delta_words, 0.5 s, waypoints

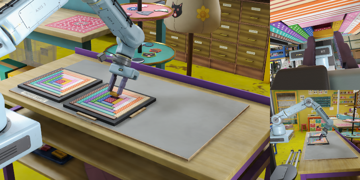R -86 582 1305, -35 82 -46, 79 0 -61, 32. Base. Camera 1352, 0 41 91, 100 1 0

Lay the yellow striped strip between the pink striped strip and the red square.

R right 1 down 9 tipaway 1 cw 1 close 30 B500500500
